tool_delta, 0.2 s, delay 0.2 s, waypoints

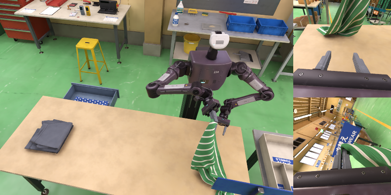R 391 877 673, 3 0 -100, -43 90 -1, 2. L 584 1299 884, -38 31 -87, -91 0 41, 57. Base. Camera 2217, 1 72 70, 100 -1 0

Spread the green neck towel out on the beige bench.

R531450498499499465498 L499499500500500500500 B500501500
